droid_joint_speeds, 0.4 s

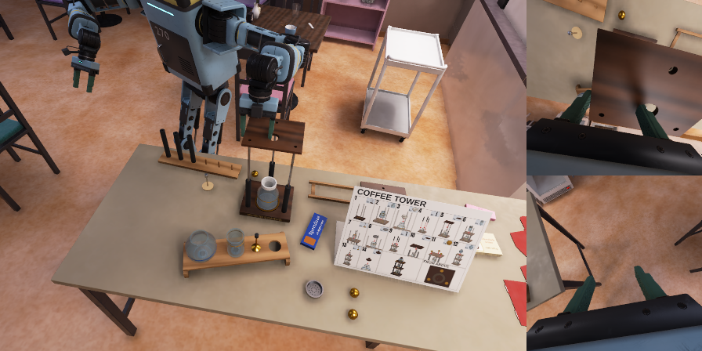R joints 84 56 -91 126 -138 66 -115, 456 -198 215, 55 15 -82, 26 -96 0, 70. L joints 106 103 -81 92 85 -94 -160, 293 690 366, 18 11 -98, -52 85 0, 76. Torso joints 507. Base. Camera 861 1166 993, -53 -41 -74, -65 76 5

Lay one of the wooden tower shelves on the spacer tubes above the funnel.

[0.00, 0.00, 0.00, 0.00, 0.00, 0.00, 0.00, 0.37, -0.03, 0.02, -0.05, 0.02, 0.01, 0.07, 0.01, 0.40, 0.000, 0.000, 0.000, 0.000]
